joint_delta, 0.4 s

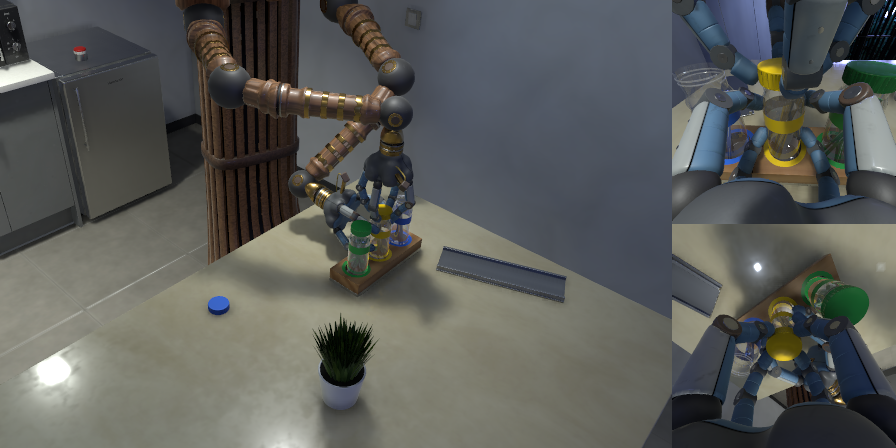R joints 20 89 -90 71 88 -89 -156, 812 -61 185, 0 -1 -100, -88 -47 0, 49, tips 0 -32 178, 32 0 178, 0 36 179, -36 0 179. L joints -5 83 -129 84 16 -103 -92, 807 -61 107, 94 32 -13, 31 -64 70, 71, tips 0 47 178, 44 -5 177, 5 -43 177, -43 5 177. Torso joints 514. Base. Camera 1880 -950 1123, -67 46 -58, 53 84 6

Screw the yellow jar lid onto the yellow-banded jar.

R501496502502493500634483t500524487i468500482m500464480r535500480 L499498499499499499502485t500480492i473512488m491526489r525489489 T501 B500500500
